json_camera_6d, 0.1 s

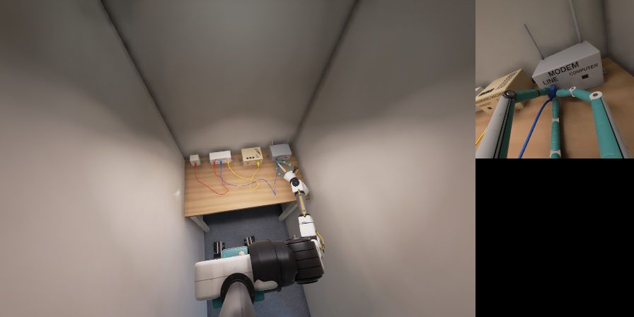R 309 28 1357, -34 -59 73, 62 44 65, 16, tips 0 -17 200, 8 6 196, -13 10 200. Base. Camera 1225, 0 -51 -86
{"arm": {"position": [0.309, 0.028, 1.357], "rotation": [0.706, -0.675, -0.214, 0.619, 0.441, 0.649], "gripper": 0.016, "thumb": [0.000, -0.017, 0.200], "index": [0.008, 0.006, 0.196], "middle": [-0.013, 0.010, 0.200]}, "base": [0.000, 0.000, 0.000]}

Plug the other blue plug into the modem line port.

{"arm": {"position": [0.307, 0.033, 1.353], "rotation": [0.607, -0.710, -0.358, 0.755, 0.375, 0.538], "gripper": 0.016, "thumb": [0.000, -0.017, 0.199], "index": [0.008, 0.006, 0.196], "middle": [-0.014, 0.010, 0.200]}, "base": [0.000, 0.000, 0.000]}
